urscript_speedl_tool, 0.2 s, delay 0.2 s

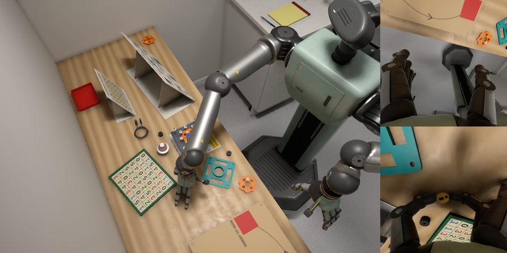R -52 1222 427, 1 100 0, -30 1 -95, 22, tips 0 -23 129, 23 104 128, 0 17 130, -23 101 131. L 369 944 257, 0 100 0, -61 0 80, 126, tips 0 76 145, 23 -74 147, 0 -74 147, -23 -74 147. Base. Camera 1222, -3 86 51, 100 4 0

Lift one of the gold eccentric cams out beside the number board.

speedl(in_tool([0.000, 0.000, 0.000, 0.00, 0.00, 0.00]), a=5) # right
rq_move(175) # right
set_thumb([0.000, -0.030, -0.001]) # right
set_index([0.000, 0.000, 0.000]) # right
set_middle([0.000, 0.041, 0.000]) # right
set_ring([0.000, 0.007, -0.002]) # right
speedl(in_tool([0.000, 0.000, 0.000, 0.00, 0.00, 0.00]), a=5) # left
rq_move(0) # left
set_thumb([0.000, 0.000, 0.000]) # left
set_index([0.000, 0.000, 0.000]) # left
set_middle([0.000, 0.000, 0.000]) # left
set_ring([0.000, 0.000, 0.000]) # left
set_base([0.000, 0.000, 0.00])
